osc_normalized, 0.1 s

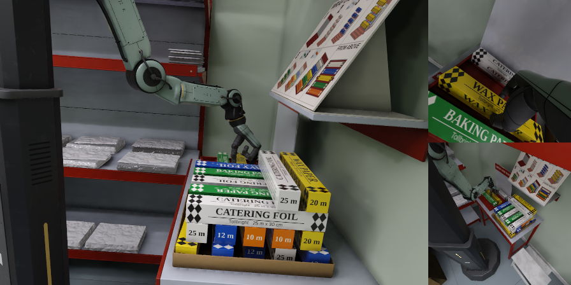R 605 -185 839, -14 18 -97, 59 -77 -23, 23, tips 20 28 148, 20 88 150, 8 53 76, -13 51 67. Base. Camera -382 -790 1210, 77 59 -25, 62 -78 7

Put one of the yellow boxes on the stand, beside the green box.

[0.002, 0.000, -0.005, 0.000, 0.000, 0.000, 0.86, -0.001, -0.045, 0.014, -0.006, 0.049, 0.012, 0.000, 0.000, 0.000, 0.000, 0.000, 0.000, 0.000, 0.000, 0.000]
